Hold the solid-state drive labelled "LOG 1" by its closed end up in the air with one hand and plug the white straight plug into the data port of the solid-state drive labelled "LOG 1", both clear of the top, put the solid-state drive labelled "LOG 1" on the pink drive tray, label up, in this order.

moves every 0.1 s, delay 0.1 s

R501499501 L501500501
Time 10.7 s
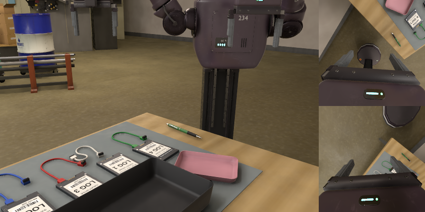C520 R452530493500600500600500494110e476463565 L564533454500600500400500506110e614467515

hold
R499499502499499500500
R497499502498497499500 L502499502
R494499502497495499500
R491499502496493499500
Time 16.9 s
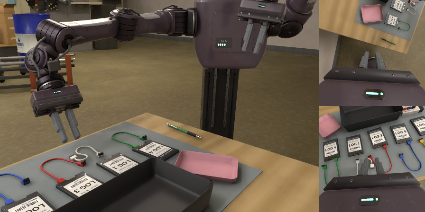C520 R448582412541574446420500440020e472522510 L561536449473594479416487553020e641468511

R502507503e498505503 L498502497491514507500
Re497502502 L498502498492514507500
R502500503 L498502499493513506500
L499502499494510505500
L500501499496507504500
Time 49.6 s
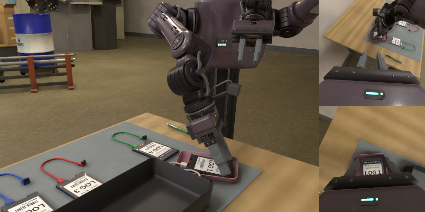C520 R539592397543587475472487405075e507518494 L561543451474569433407502537029e651484499

hold
hold
hold
R501497502
R501496502
R500493503
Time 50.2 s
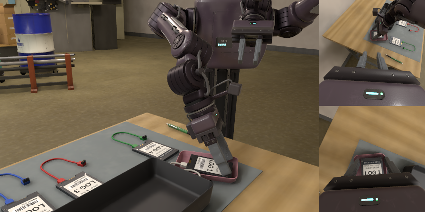C520 R539591397543587475472487405075e507518494 L561543451474569433407502537029e651485499

R499491503
R498487504
R496482505
R493473506
R491466508
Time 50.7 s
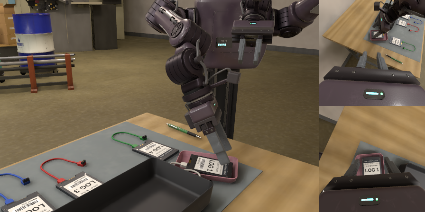C520 R537584398543587475471487405075e505514495 L561543451474569433407502537029e651485499

R489462509
R490465509
R493474507
R496484504
R499493503
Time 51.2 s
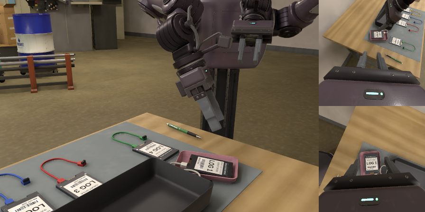C520 R532567401543587475471487405075e499503499 L561543452474569433407502537029e651485499

hold
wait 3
R500500502
hold
hold
hold
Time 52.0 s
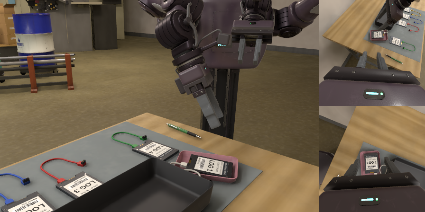C520 R532566401543587475472487405075e500502499 L561543451474569433407502537029e651485499

hold
hold
hold
hold
hold
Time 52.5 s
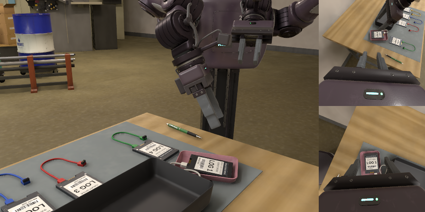C520 R532566401543587475472487405075e500502499 L561543451474569433407502537029e651485499

hold
hold
hold
hold
hold
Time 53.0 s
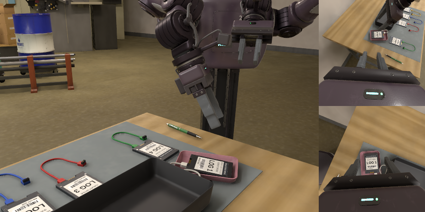C520 R532566401543587475472487405075e500502499 L561543451474569433407502537029e651485499

done
